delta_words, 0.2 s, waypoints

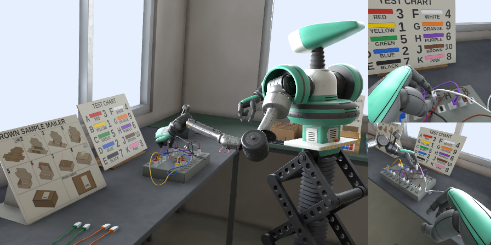R 323 434 2173, -5 87 -50, -100 -1 7, 10, tips 15 29 124, 15 64 125, 7 43 74, -10 41 66, -21 39 60. L -41 535 2006, 18 78 59, 95 1 -31, 1, tips 13 -35 124, 16 -58 126, 7 -45 62, -10 -43 56, -22 -41 51. Base. Camera 635, 1 21 98, 100 -6 0

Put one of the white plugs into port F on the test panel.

R close 1t500500500i500500500m500500500r500500500l500500500 L down 3 tipaway 0 close 1t502493498i501507498r500500500l501500501
